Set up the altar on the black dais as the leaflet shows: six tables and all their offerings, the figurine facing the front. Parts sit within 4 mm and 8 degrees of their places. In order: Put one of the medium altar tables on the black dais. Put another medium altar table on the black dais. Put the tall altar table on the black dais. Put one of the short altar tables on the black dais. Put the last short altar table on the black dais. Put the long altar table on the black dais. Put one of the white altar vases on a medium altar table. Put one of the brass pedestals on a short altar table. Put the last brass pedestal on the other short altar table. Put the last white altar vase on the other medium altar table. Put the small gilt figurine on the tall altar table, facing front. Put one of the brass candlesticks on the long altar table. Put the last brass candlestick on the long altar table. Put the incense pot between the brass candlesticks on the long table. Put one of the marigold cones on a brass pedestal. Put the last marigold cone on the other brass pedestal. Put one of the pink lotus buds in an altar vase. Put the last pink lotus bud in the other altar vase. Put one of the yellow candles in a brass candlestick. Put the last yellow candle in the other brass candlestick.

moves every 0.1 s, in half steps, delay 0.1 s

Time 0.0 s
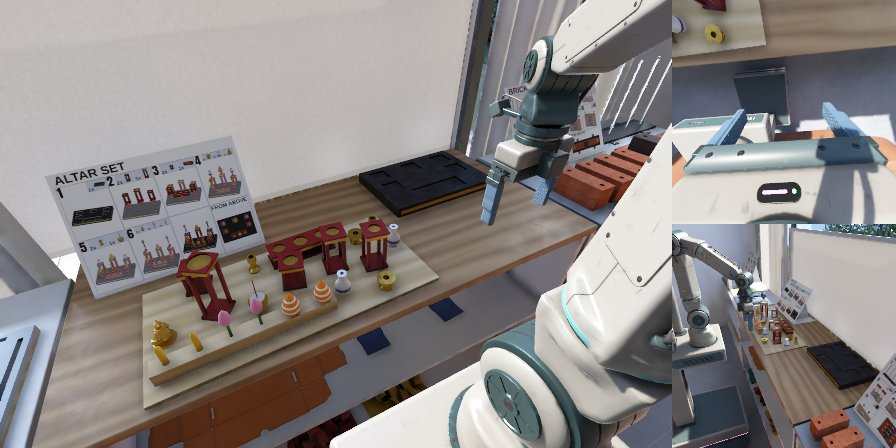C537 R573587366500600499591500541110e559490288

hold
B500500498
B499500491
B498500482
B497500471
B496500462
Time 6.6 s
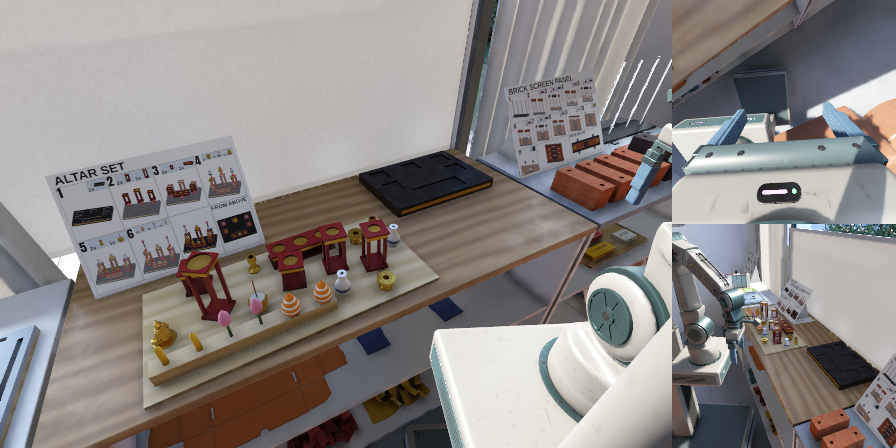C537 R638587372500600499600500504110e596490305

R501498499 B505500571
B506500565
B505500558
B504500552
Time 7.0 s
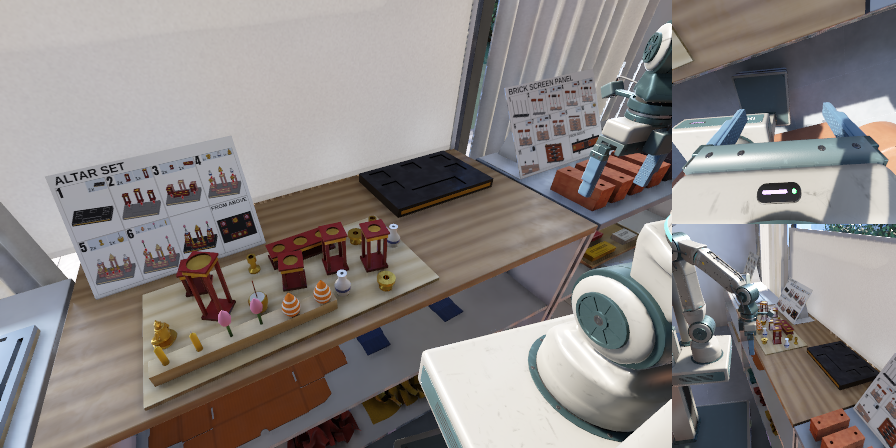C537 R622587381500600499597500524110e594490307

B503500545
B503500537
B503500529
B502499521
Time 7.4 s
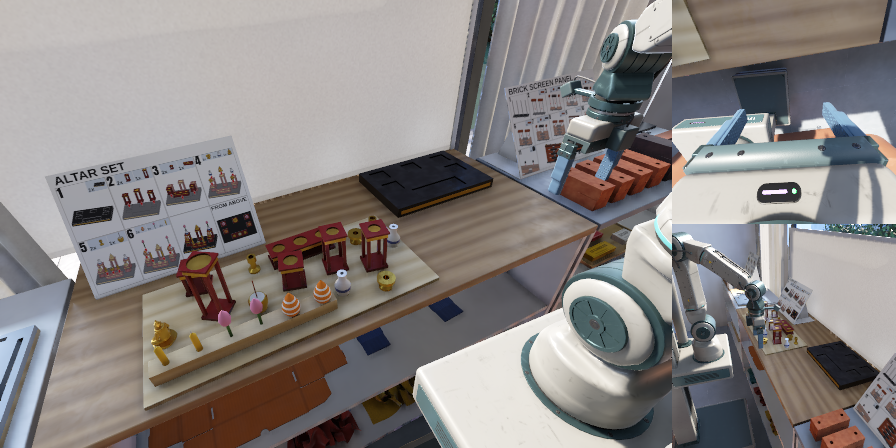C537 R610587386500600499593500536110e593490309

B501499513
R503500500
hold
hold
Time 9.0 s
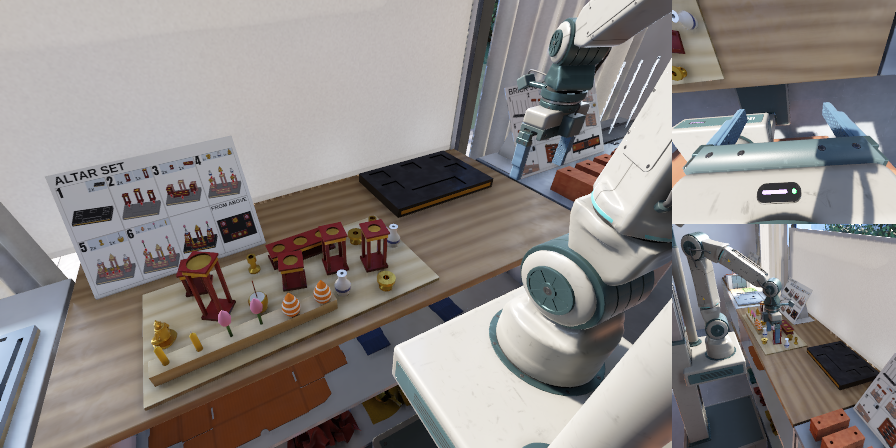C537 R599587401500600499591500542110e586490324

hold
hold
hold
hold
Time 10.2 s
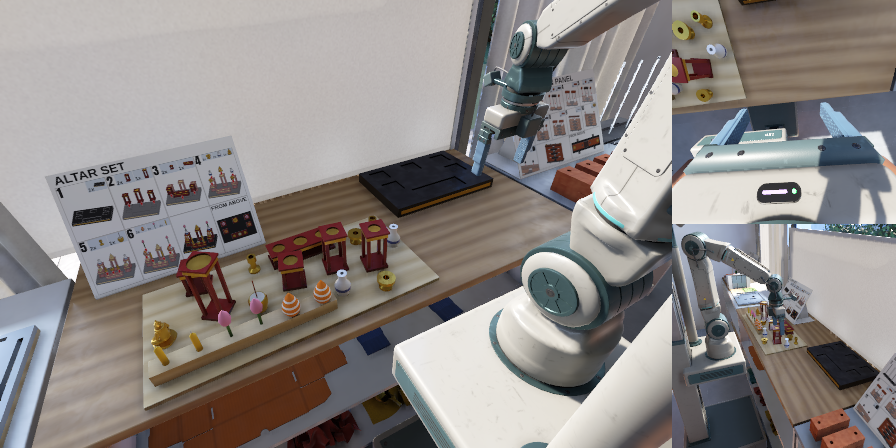C537 R579587408497600508592500539103e585490324

R384528527516506507500
R384528521516504507497
R386528517516504507500
R386528511514504505497
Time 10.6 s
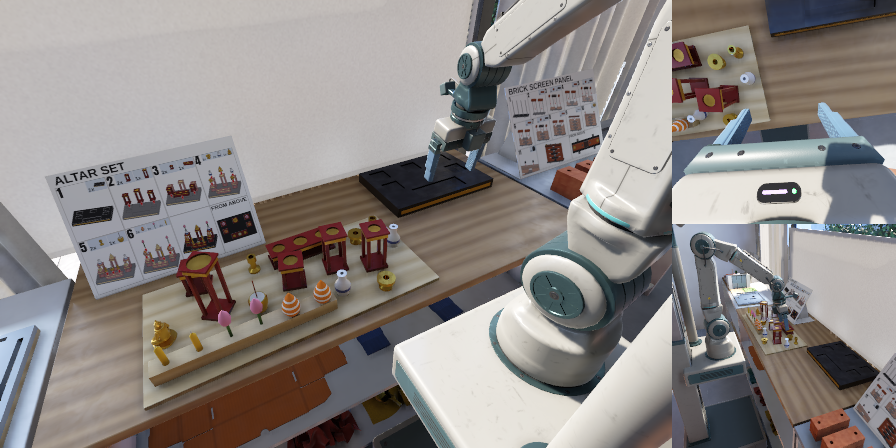C537 R556593413494598518593500536097e580490330

R384528501514504505500
R384528493516504507497
R388528480516504507500
R392528470514504505496
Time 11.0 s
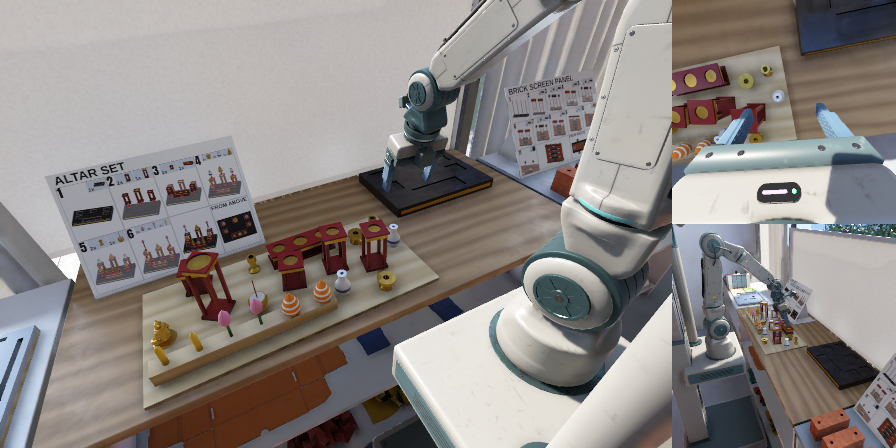C537 R533599414491596528595499533091e574490336

R398526456514504505500
R400526445513506507497
R406526439513506507500
R410528440511504506500
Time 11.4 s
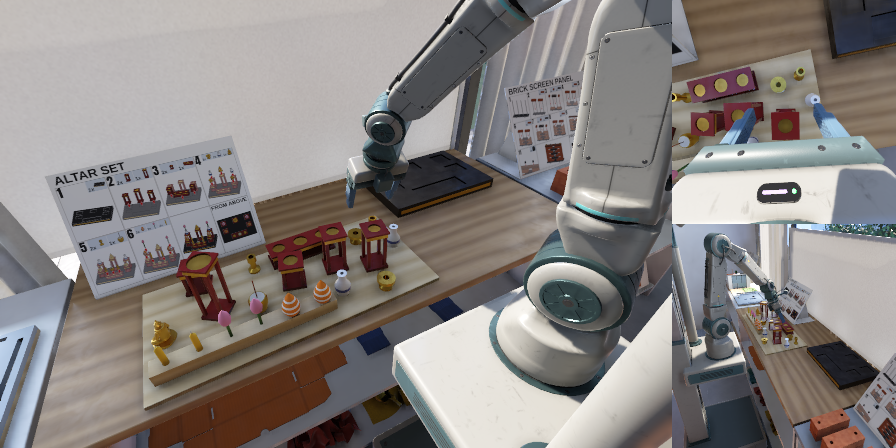C537 R512604406489592538595499530084e566491339

R422530449511504506500
R437530464510504504500
R462528485
R482522499501500501497
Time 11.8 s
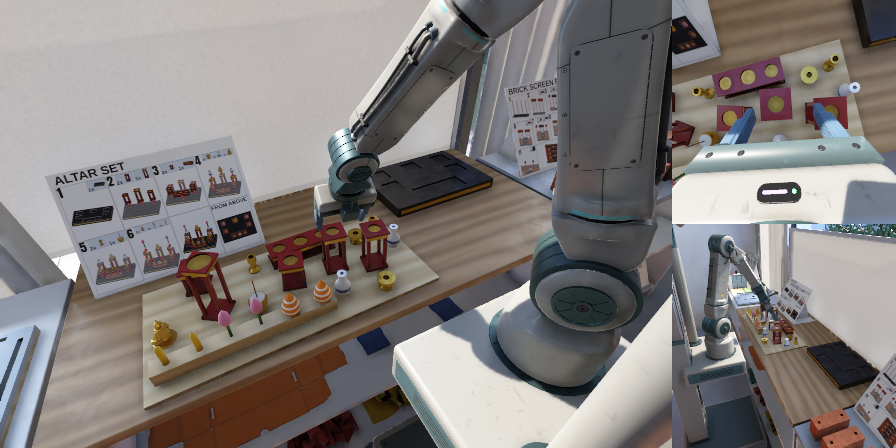C537 R496610395488588545596499527084e555493340

R496512504500500500497
hold
hold
hold
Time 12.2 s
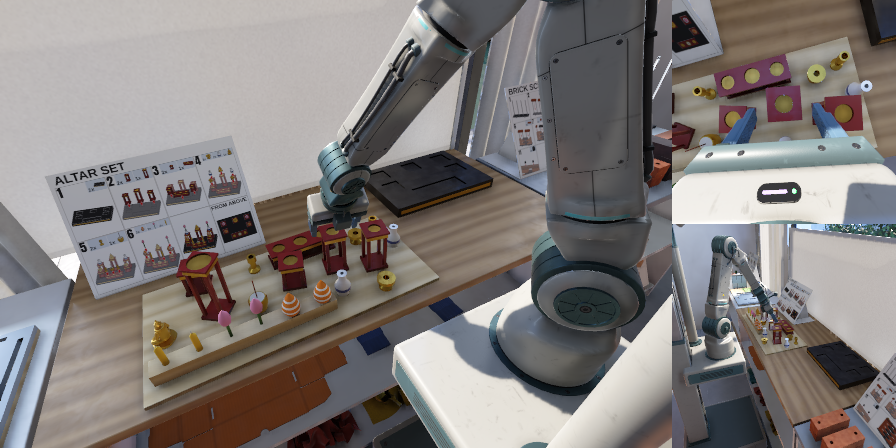C537 R494613395488588546596499527081e551495341

hold
R499510507500502500495
R497520514
R495528520500500500495e466512509
R495530520
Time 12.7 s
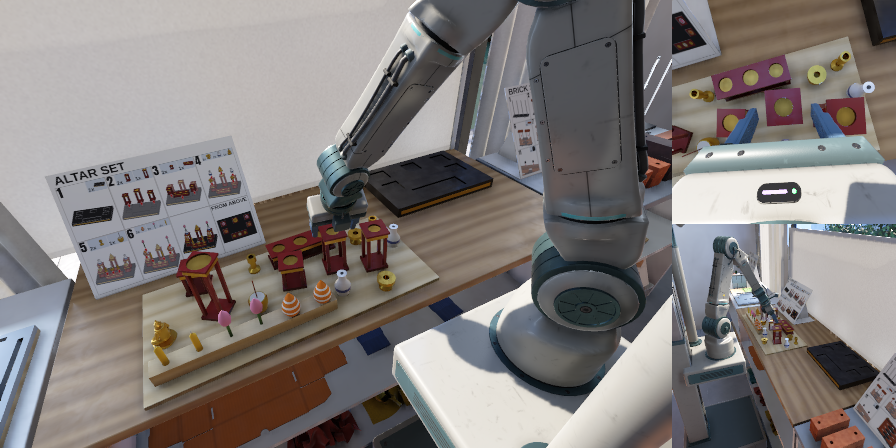C537 R493616397488588546596499526071e549496342

R497526514500500500495
R499518510
R499508504500500500497
hold
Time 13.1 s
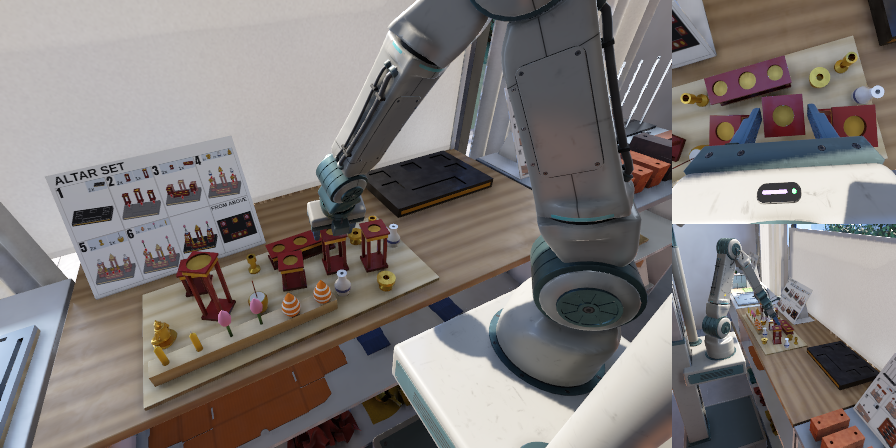C537 R493621400488588546597499526063e543498344

hold
R500500500500500500495
hold
R500500500500500500495
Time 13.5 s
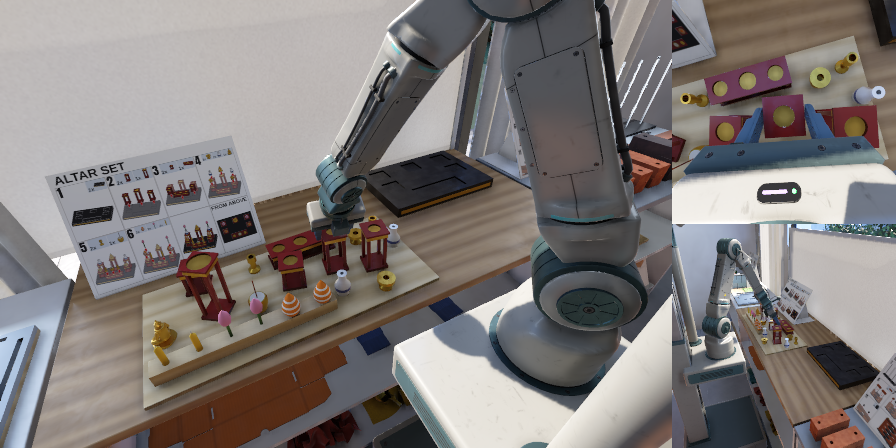C537 R492621400488588546596499526058e543498344

hold
R500500500500500500495
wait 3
R503482500
R503462500
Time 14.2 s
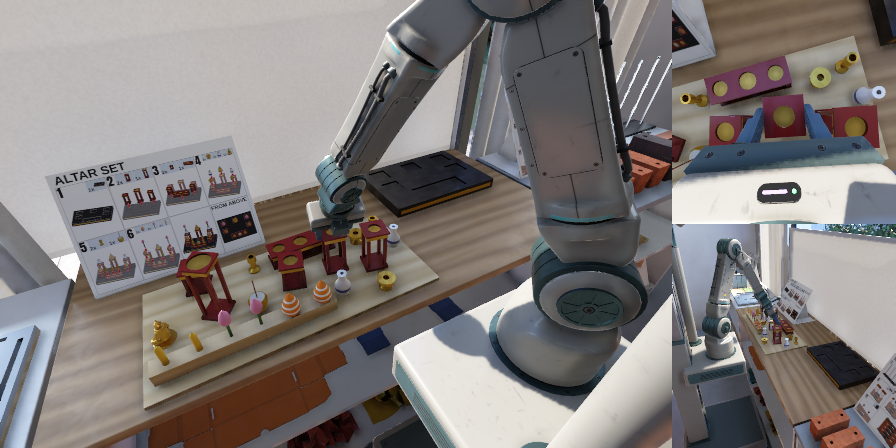C537 R492621400488588546596499526056e543498344

R501434501
R503414503
R506398508
R513390515
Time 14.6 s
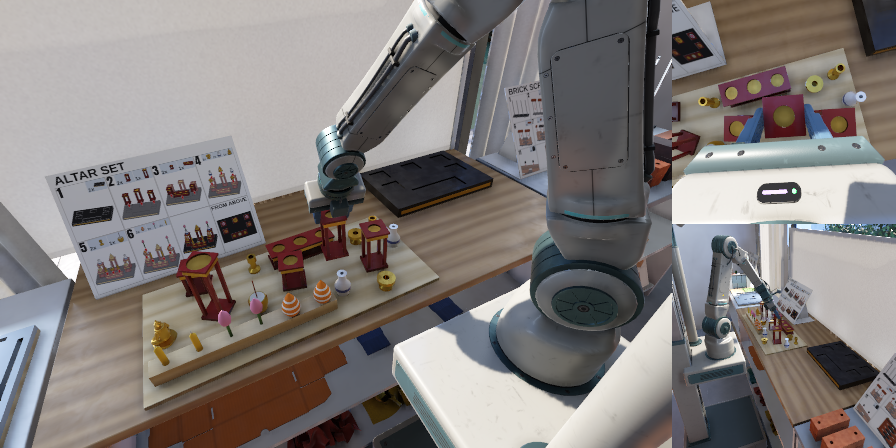C537 R493607400488588546596499526056e552494341

R523394531
R534402545500498500500
R547420563
R556442577500496500500
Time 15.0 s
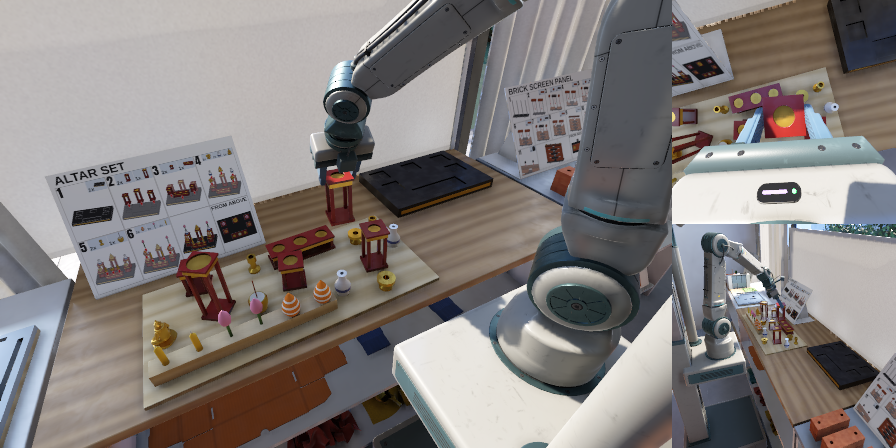C537 R498586407487588546596500527056e566491336

R565468588
R568488594500496500500
R570506594
R569516593503496500500
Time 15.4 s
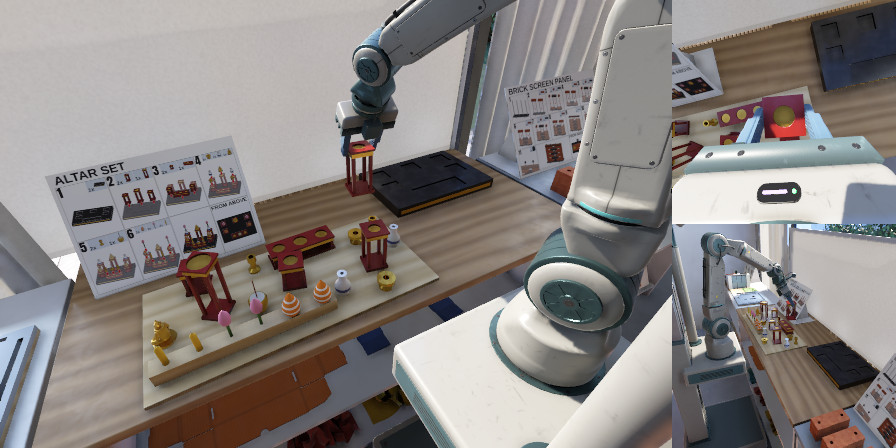C537 R511580425486588545596500529056e570491336

R569520593
R569518593501496499500
R569520593
R569520593500496500500
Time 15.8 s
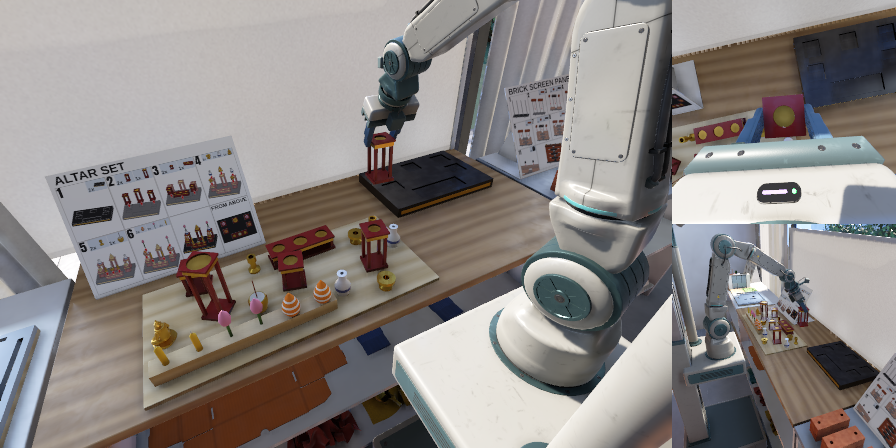C537 R525584443485588545595500531056e567492344

R570520591
R570518591500496500500
R568520591
R568520591501496499500
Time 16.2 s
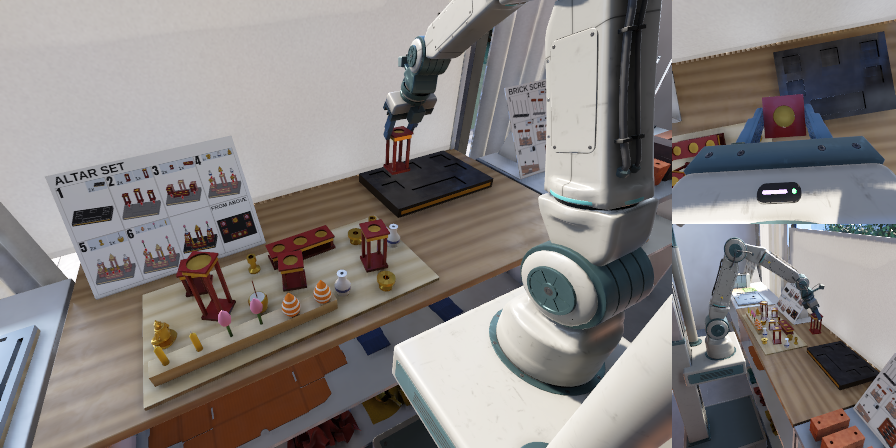C537 R539588462484588544594500534056e566495358

R569520593503496500500
R569518590501496501500
R570518591
R568518591500496500500
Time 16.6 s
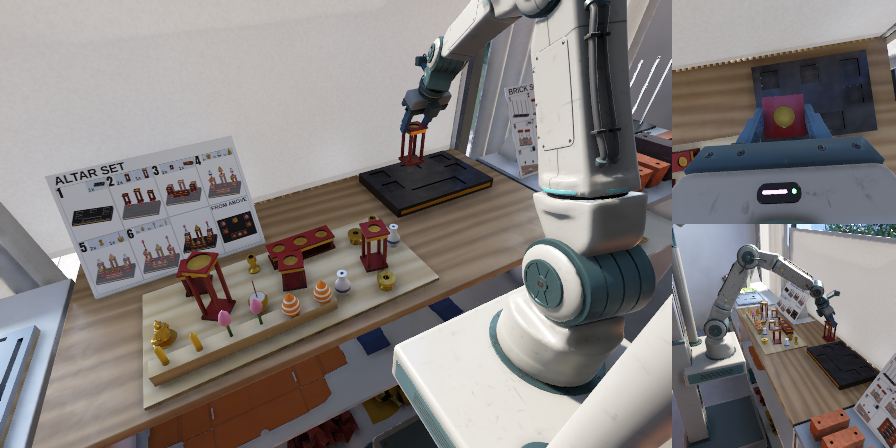C537 R553593480483588544593501536056e570502373

R568520591
R568520591501496499500
R570520591
R569520590501498501500
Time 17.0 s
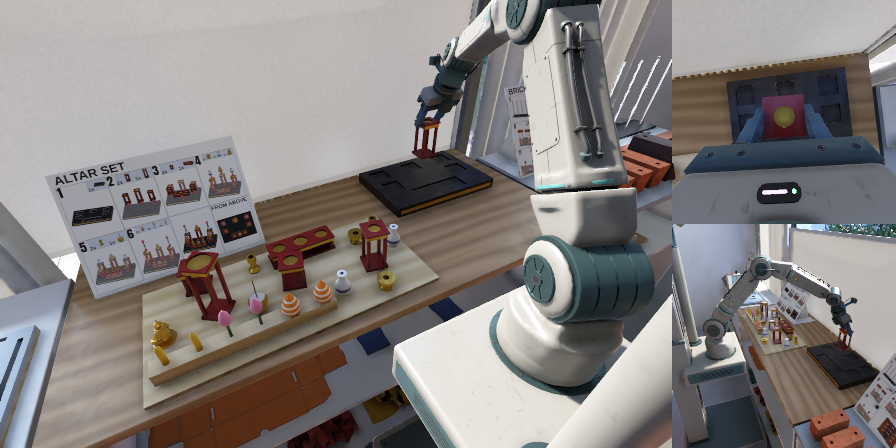C537 R566597499482588543592500538056e575512389

R569524590501498501500
R566526590501496501500
R563530584
R556534574501498499500
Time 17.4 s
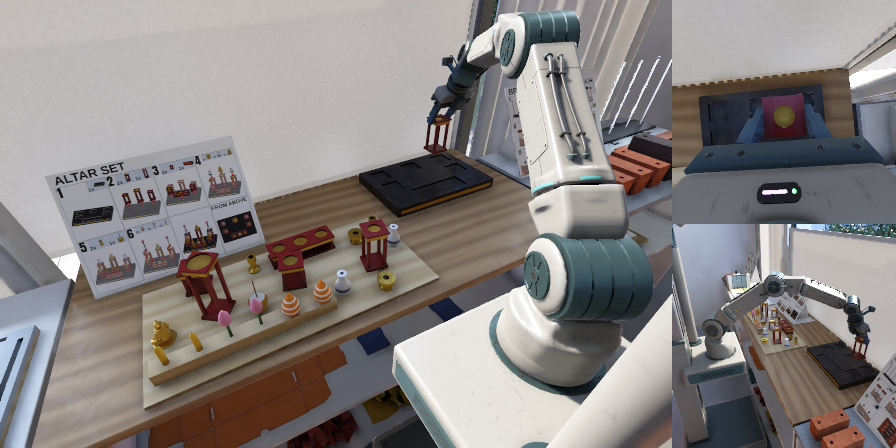C537 R580602517480588543591501540056e583528404

R539538552
R520540528
R507534510501500501500
R501526501
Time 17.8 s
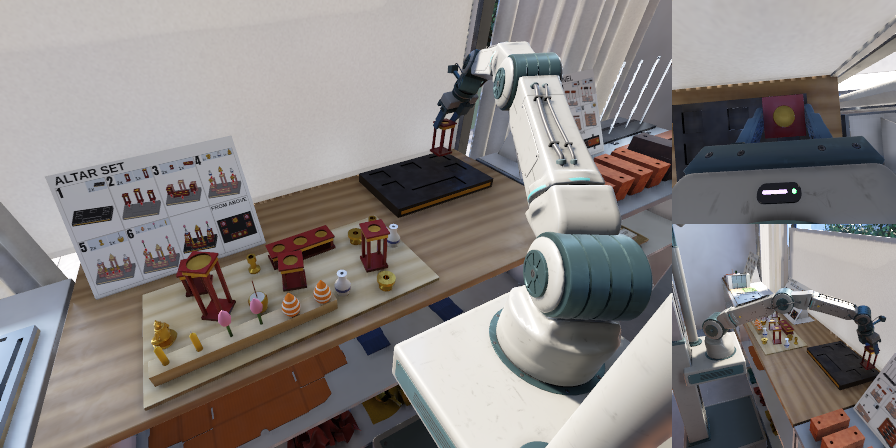C537 R587610526480588543591500541056e587545414

R500514500
hold
R500498500
hold
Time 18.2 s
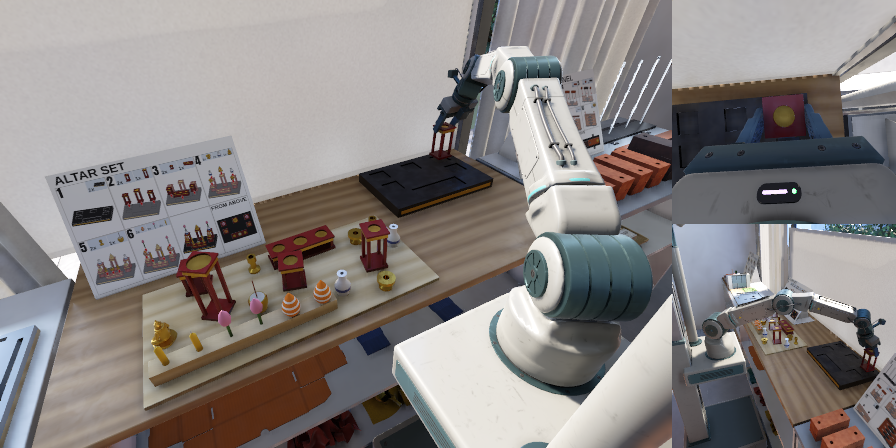C537 R587613526480588543591501541056e588547415

hold
R499506499
R500512497
R500516497
R501512499
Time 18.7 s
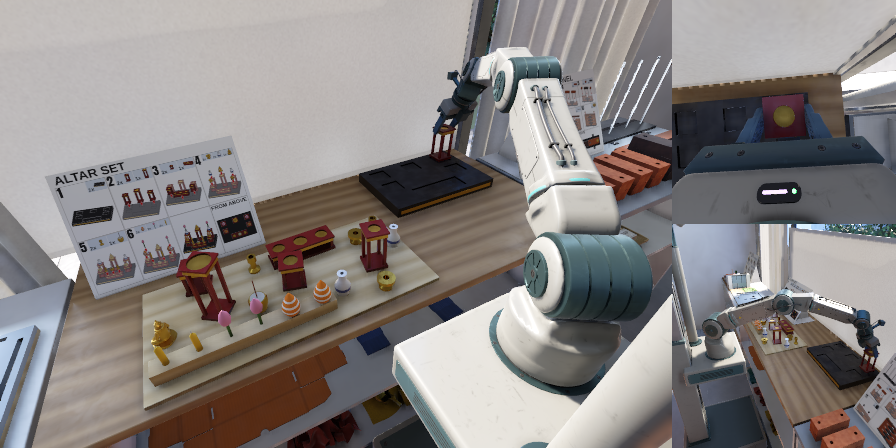C537 R587614526480588543591501541056e588547415

R500512500
R500510500
hold
hold
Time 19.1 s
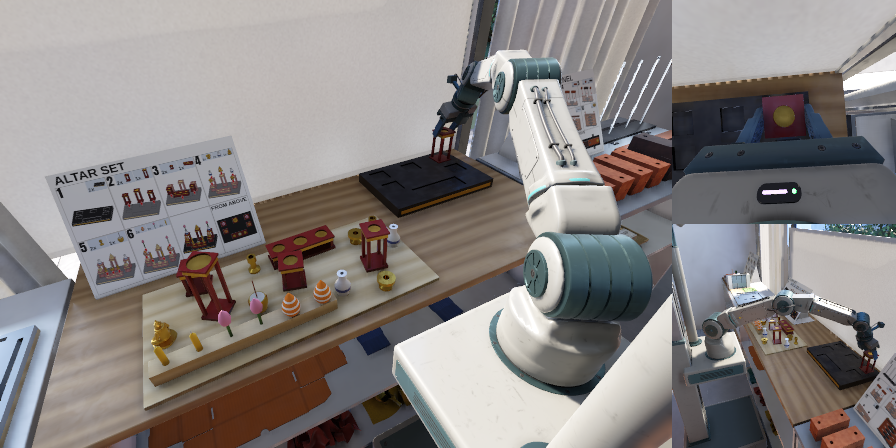C537 R587617526480588543591501541056e588548415

hold
hold
R500500500500500500515
hold
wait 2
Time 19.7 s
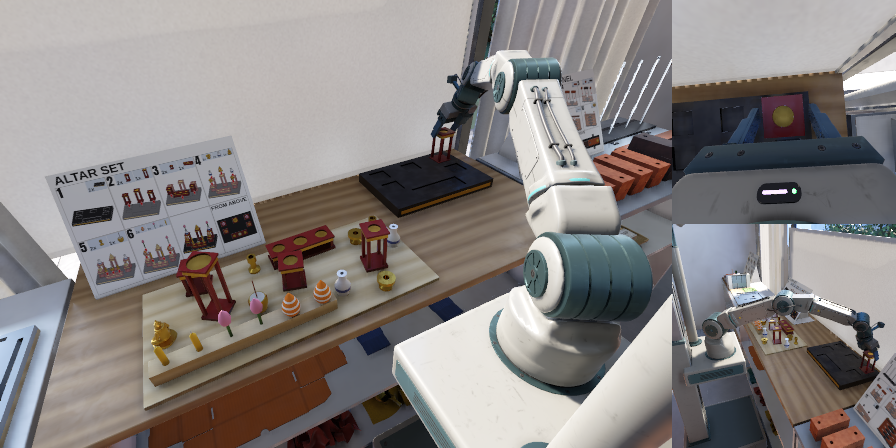C537 R587617526480588543591501541071e588548415

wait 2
R503484491
R504468482
R502450466
R495448453499500499500
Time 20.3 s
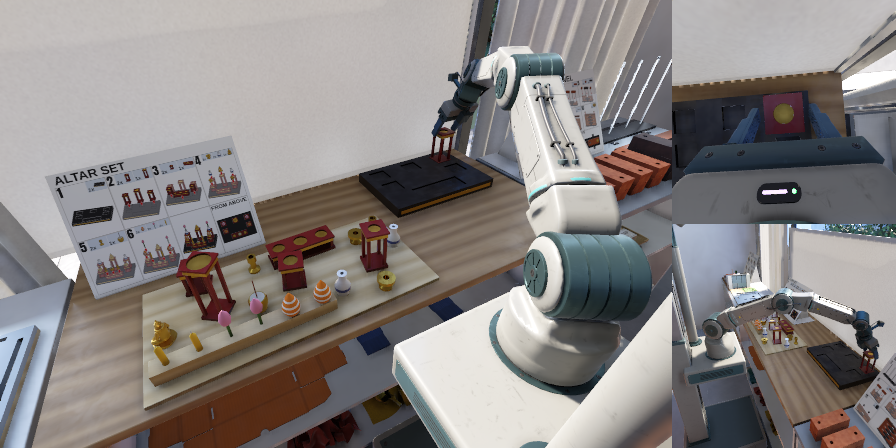C537 R588614524480588543591501541071e588544413

R475458431494502497500
R455476411493504496503
R442492399493504496500
R441498397491504497500
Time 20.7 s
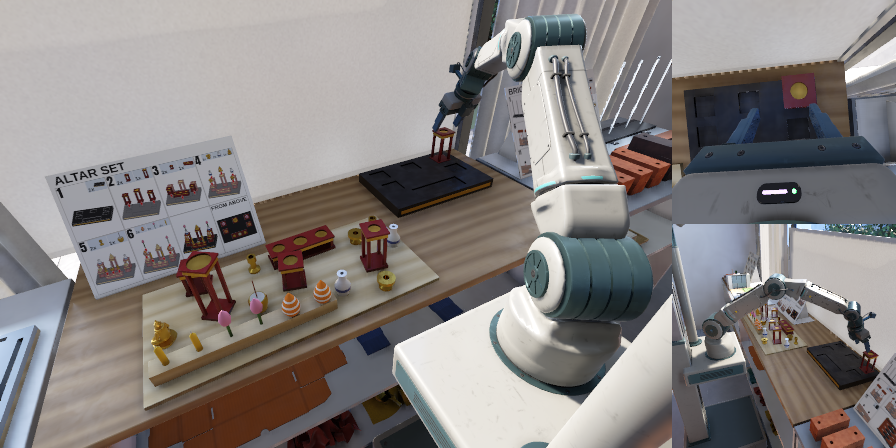C537 R583606511482589541592500540074e585527403

R441502397491504497500
R441504397490504496500
R439504396490504496500
R439504396491504497503
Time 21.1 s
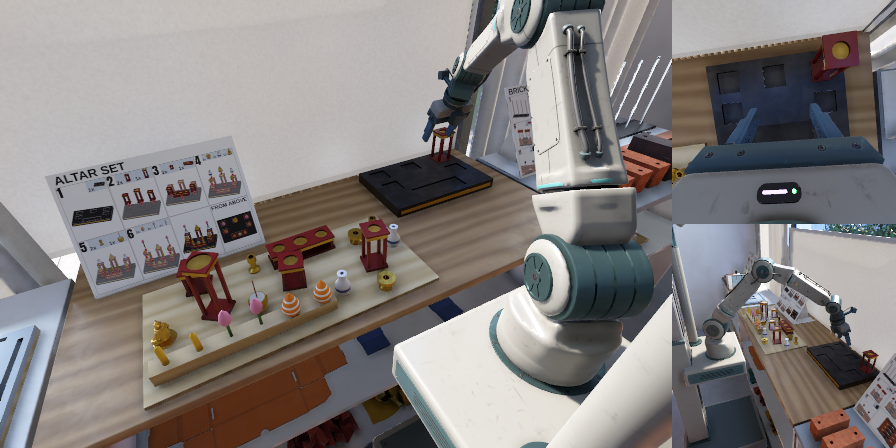C537 R571606491485592537593500537074e578513390

R441504397491504497500
R441504397491502497500
R439504399490504496500
R439504396490504496500
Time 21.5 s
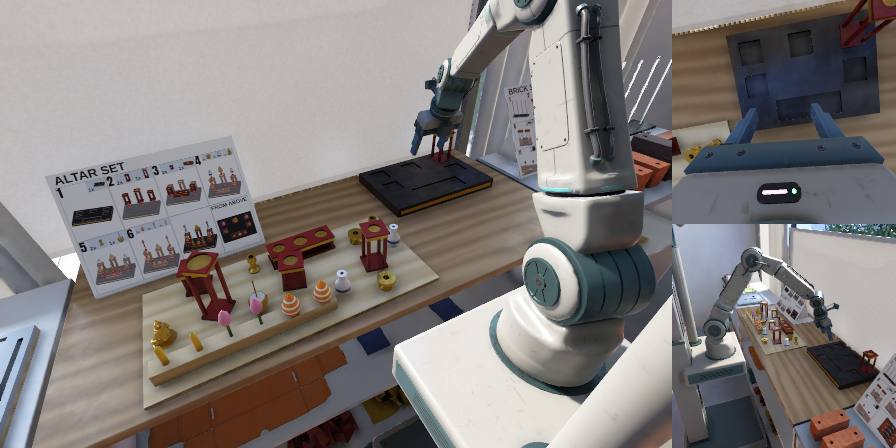C537 R559606470488594533594500534077e571503376

R438502398491504497500
R441502397491504497503
R441504397490504499500
R439504396490504499500
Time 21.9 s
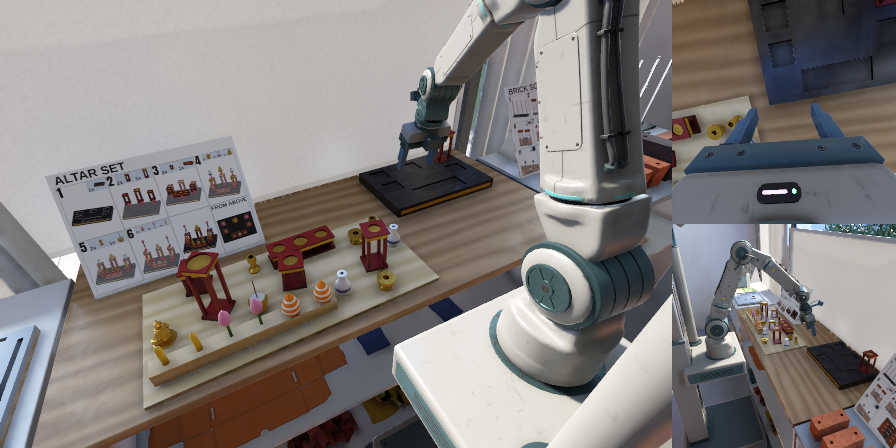C537 R547607449491596528595500532078e566498363

R441504397491504497500
R441502397491504497500
R439502399491504497500
R438502398490504499500
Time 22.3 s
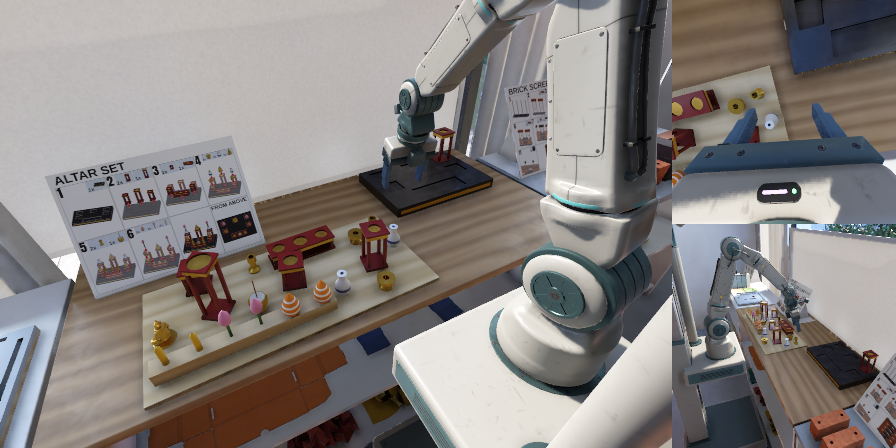C537 R535607428494597523596500529080e564494352

R439506399490504499503
R442508402491504497500
R448514413491502497500
R458518431493502499500
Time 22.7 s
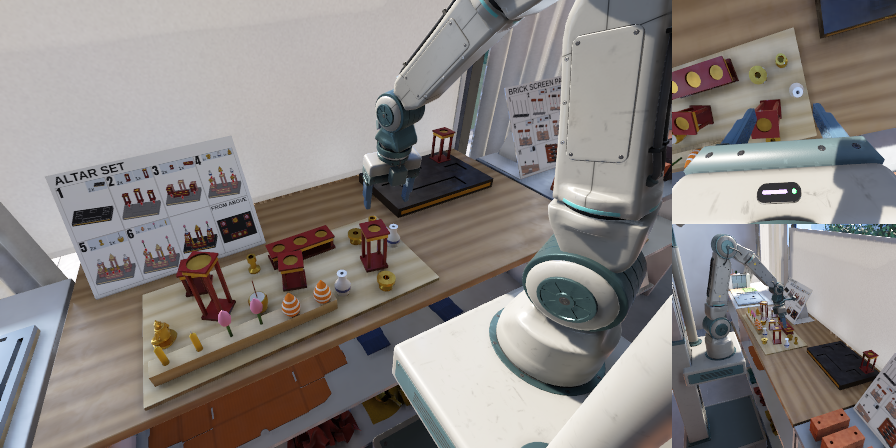C537 R523608408496598517597499526083e564492344

R475522459
R487522485
hold
R499506501
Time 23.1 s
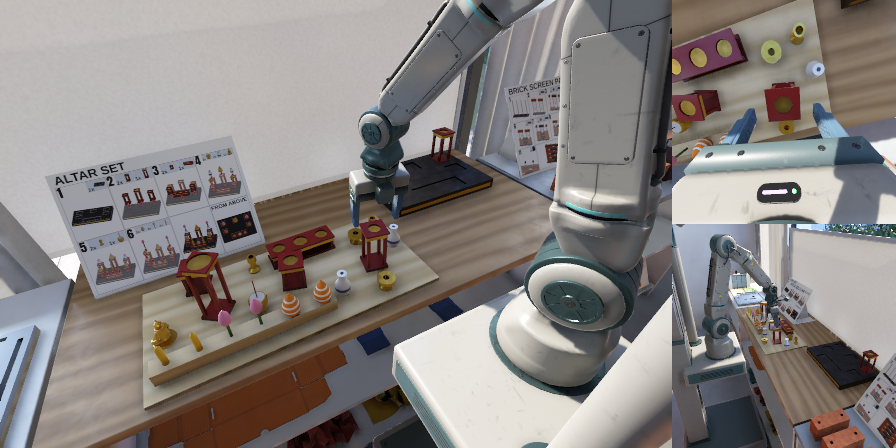C537 R517612398497599514597499525083e562493343

hold
hold
hold
R501510501500500500495
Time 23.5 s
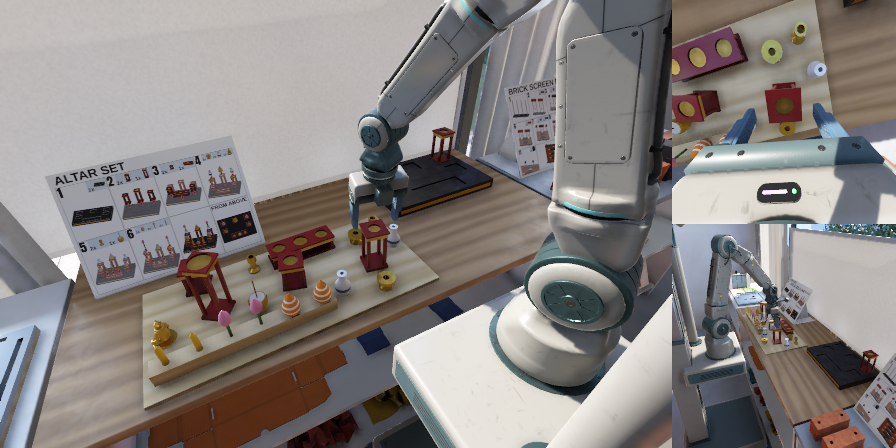C537 R517613399497599514597500525083e561493344

R501522501
R501532504500500500495
R500534506
R500528506500500500495
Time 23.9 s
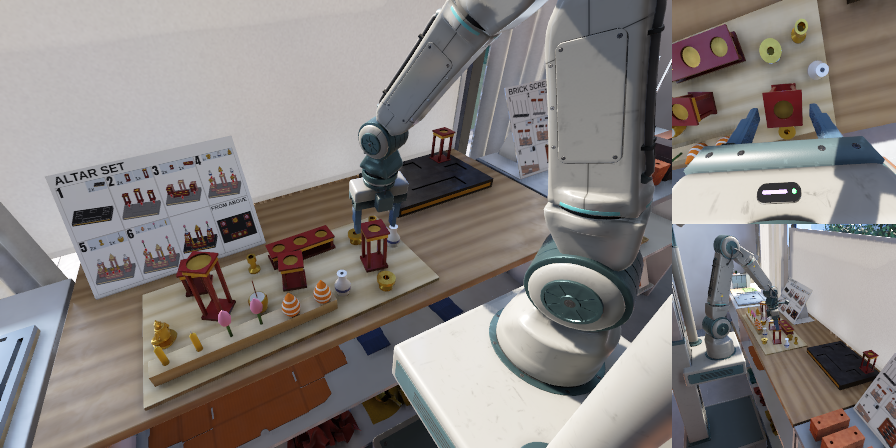C537 R517618399497599514597500525073e559494346

R499520504
R499508501500500500496
hold
hold
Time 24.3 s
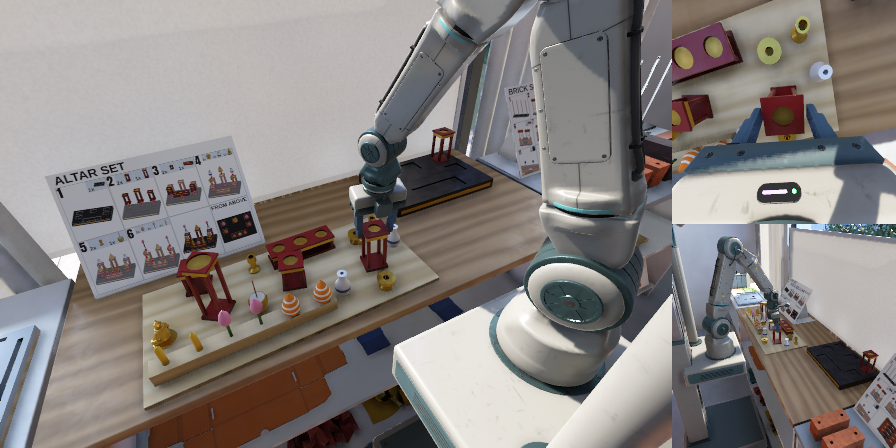C537 R517621400497599514597499525064e556495349

R500500500500500500495
hold
R500500500500500500495
hold
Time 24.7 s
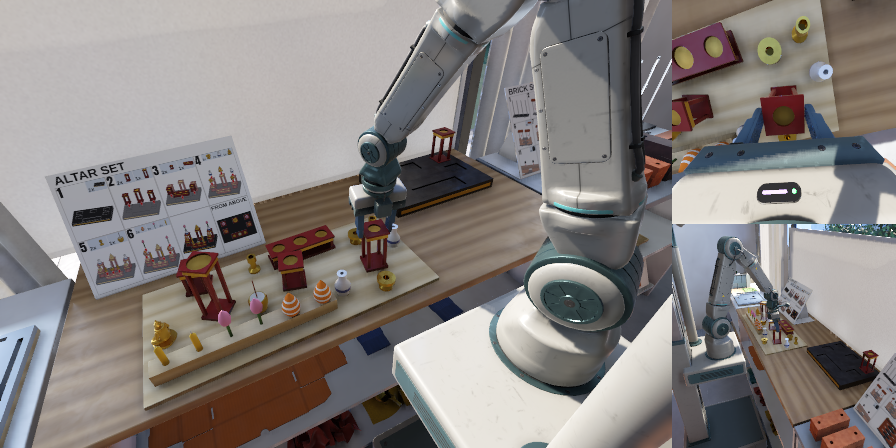C537 R517621400497599514597499525056e556495349

R500500500500500500495
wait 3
R500484500
R501464501
R503438506
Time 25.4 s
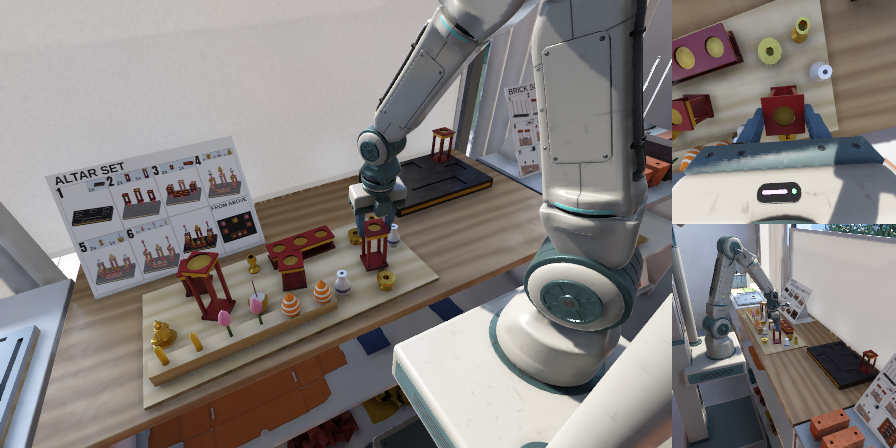C537 R517619400497599514597499525056e556495348

R503426517
R506426545500498500500
R511438578500496500500
R514456600500496500500
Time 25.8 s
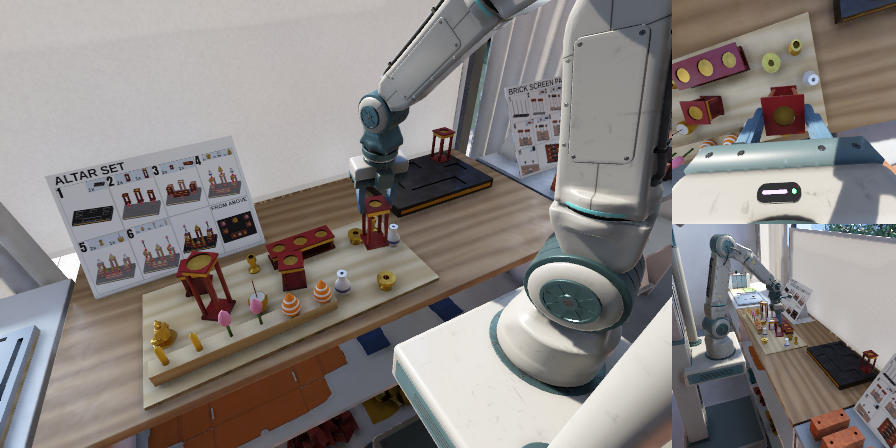C537 R517605406497599514597500526056e563492343

R515472607500496500500
R515484610500494500500
R517492612500494500500
R517496612500494500500e471528564
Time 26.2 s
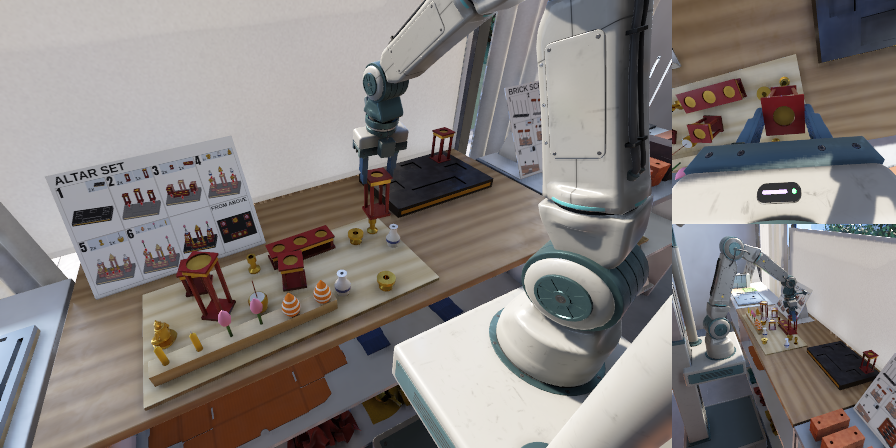C537 R520600427496599513596500530056e560495352

R515500610503494500500
R514502612503494500500
R517504612
R517506612500496500500
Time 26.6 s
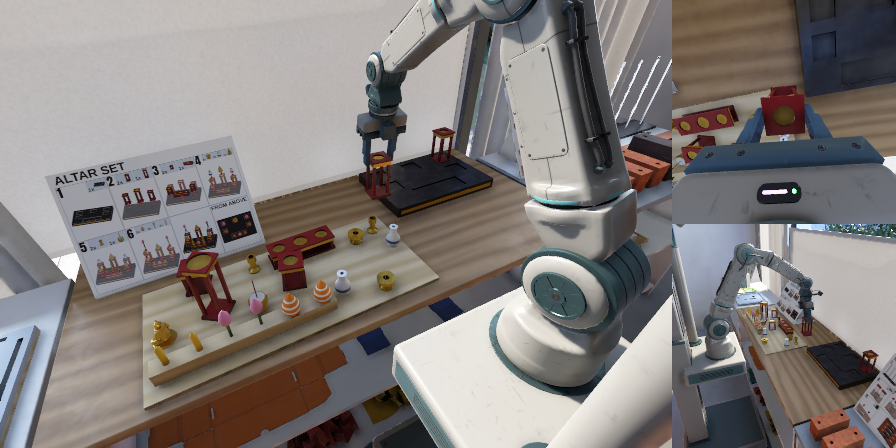C537 R524600450496599513594500533056e555501366

R515506610500494500500
R515506610501494501500
R517508612501494501500
R517510612503494500500
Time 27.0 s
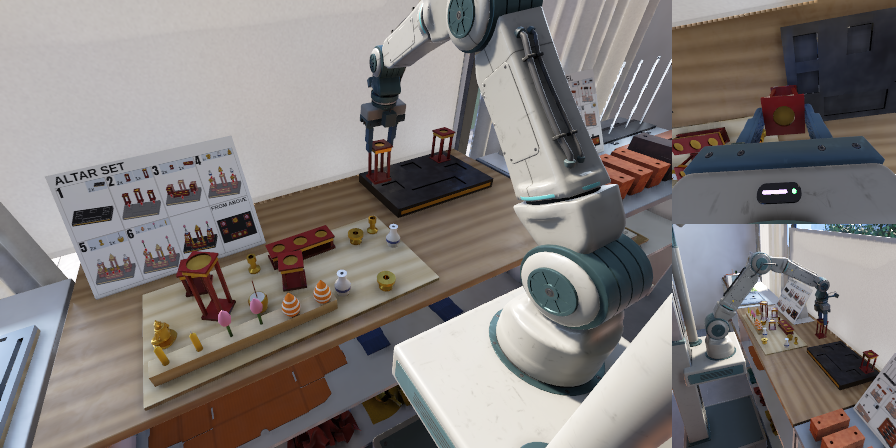C537 R527601472495599513593500537056e553512383

R514514609501494499500
R514518600500496500500
R512524588501496501500
R509532562
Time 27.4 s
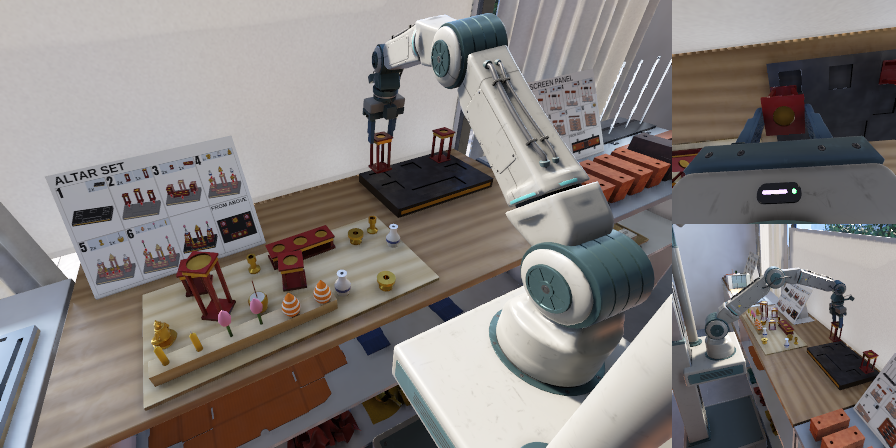C537 R530605493495599512592500540056e553528400

R505536532
R500532511
R500522503
R500512500
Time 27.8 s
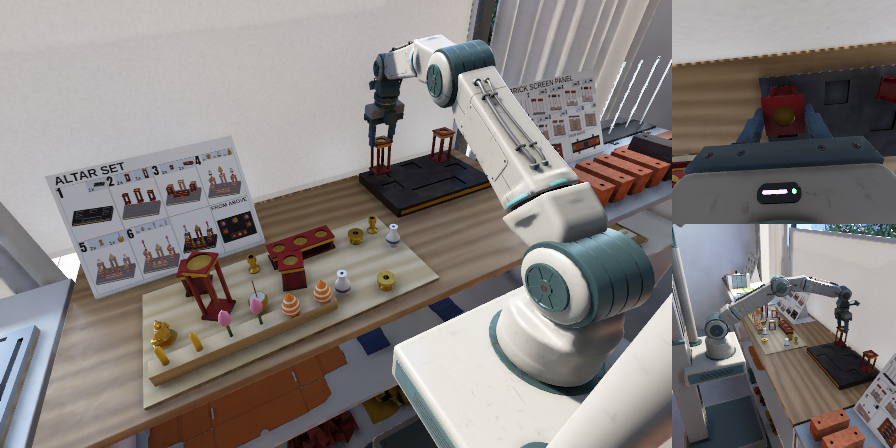C537 R531612500494599513591500541056e553539407

hold
R500500500
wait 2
R501508499
R500514497
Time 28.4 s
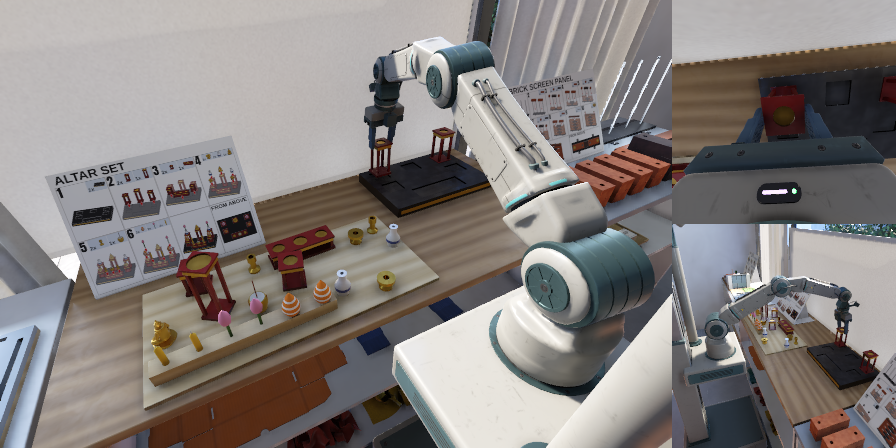C537 R531613500494599513591500541056e553539407

R499518499
R500514500
R500512500
R500510500
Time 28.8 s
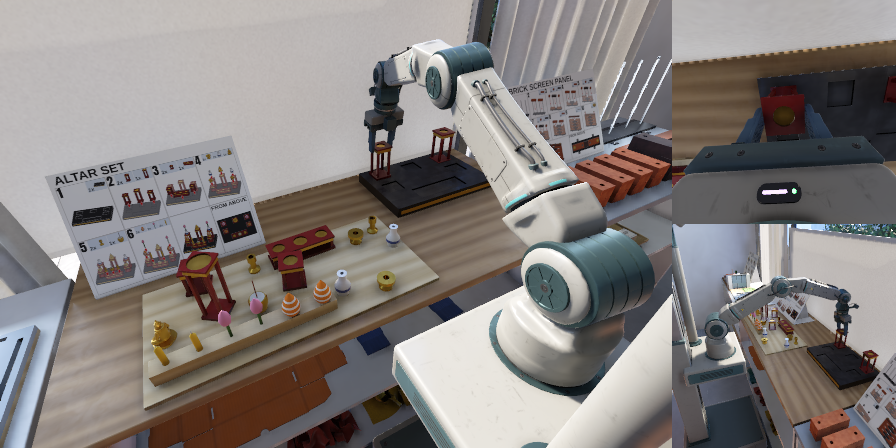C537 R531616499494599513591500541056e553540407

hold
R500502500
hold
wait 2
R500500500500500500515
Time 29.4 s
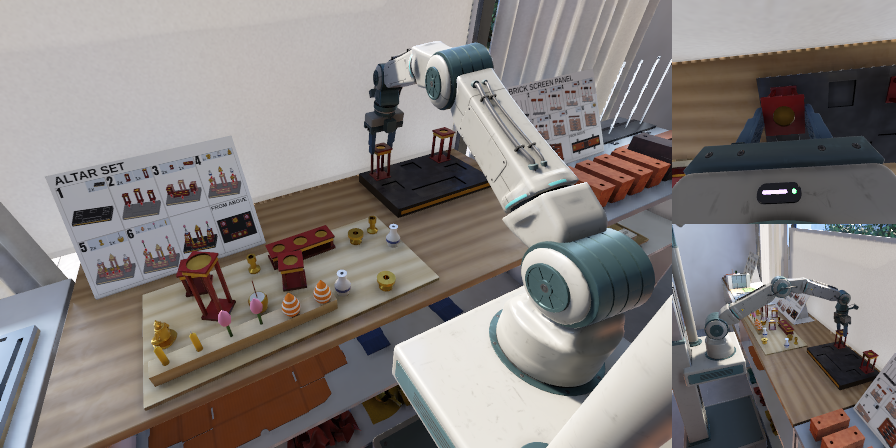C537 R531617499494599513591500541056e553540408

hold
hold
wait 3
R501482499
R501464493
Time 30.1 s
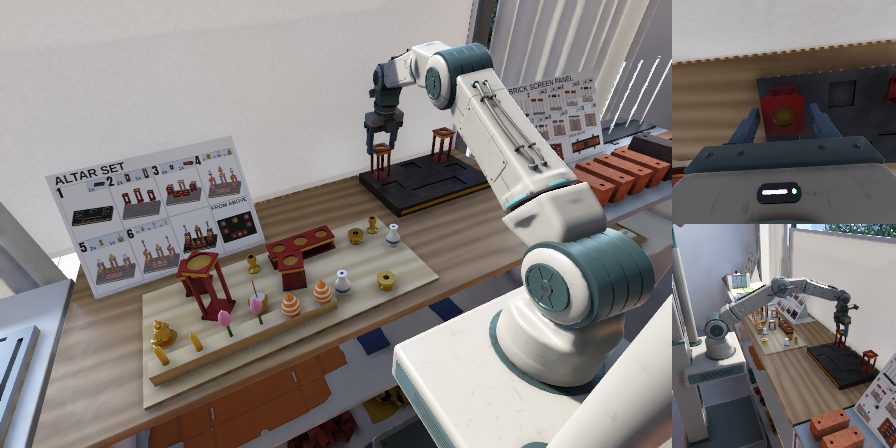C537 R531617499494599513591500541071e553540408

R494446483500496500500
R484444468500494500500
R461454445501488501500
R442470421501484501500
